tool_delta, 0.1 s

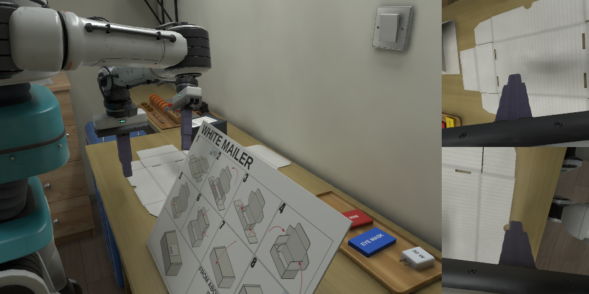R -267 424 872, 0 100 0, -89 0 -46, 0. L -114 396 980, -2 87 -50, -46 43 78, 0. Base. Camera 494, -1 38 93, 100 3 0

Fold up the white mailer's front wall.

R500500500 L500500500500500499500 B500500500
